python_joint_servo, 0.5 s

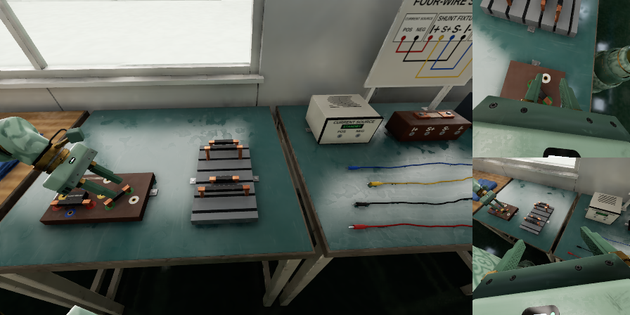R joints 76 76 -15 139 -97 90 -13, 364 -212 415, 55 60 -58, 78 -61 11, 110. L joints 15 105 -39 108 -48 54 -109, 371 412 100, 20 -60 -78, -95 -32 0, 34. Torso joints 299. Base. Camera 159 22 517, 68 20 -71, 28 -96 0
right.servo_j([1.319, 1.319, -0.268, 2.421, -1.698, 1.572, -0.234])
right.gripper.move(0.110)
left.servo_j([0.267, 1.838, -0.684, 1.885, -0.841, 0.943, -1.896])
left.gripper.move(0.034)
torso.move(0.299)
base.move(0.000, 0.000, 0.000)

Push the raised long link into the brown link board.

right.servo_j([1.312, 1.321, -0.265, 2.422, -1.696, 1.567, -0.234])
left.servo_j([0.192, 1.416, -0.244, 2.048, -1.591, 1.170, -1.245])
